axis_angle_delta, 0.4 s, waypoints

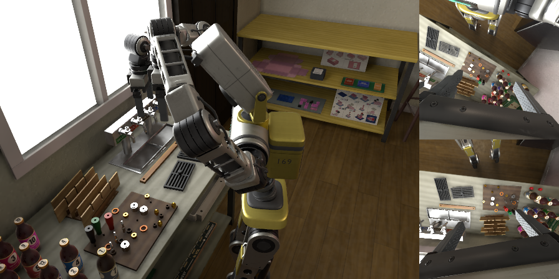R 403 -28 545, 0 0 -100, 0 100 0, 110. L 280 136 643, 0 0 -100, 0 100 0, 110. Base. Camera 69 935 1124, 10 -80 -59, -99 -11 -1

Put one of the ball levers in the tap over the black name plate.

right position: 0.0 0.1 0.0
left position: -0.1 0.1 0.0
base: 0.0 0.0 11.6
